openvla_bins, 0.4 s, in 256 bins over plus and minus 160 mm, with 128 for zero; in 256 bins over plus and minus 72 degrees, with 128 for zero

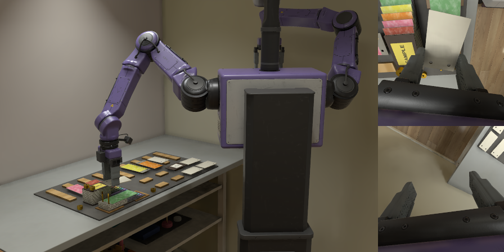R 339 -252 1930, 1 97 24, -100 1 -1, 94. L -282 195 1638, 1 97 24, 60 19 -78, 55. Base. Camera 678, -1 -97 -24

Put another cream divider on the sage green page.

128 128 128 128 128 128 255 124 141 117 128 115 125 128 128 128 128
